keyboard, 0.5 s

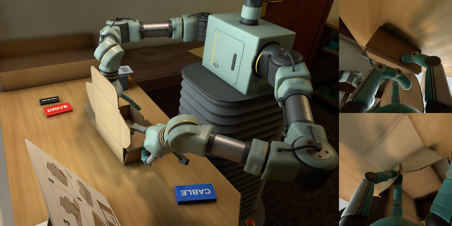R -183 597 861, -6 100 -4, 81 2 -59, 68, tips 0 -6 143, 98 56 127, 1 8 142. L -38 570 681, -42 67 61, -8 65 -76, 50, tips 0 25 138, -18 10 95, -47 -27 147. Base. Camera 1482, 4 55 83, 100 -6 0

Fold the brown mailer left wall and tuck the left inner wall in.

L> a10 f11 w14 k17 l12 thumb 0 0 -5
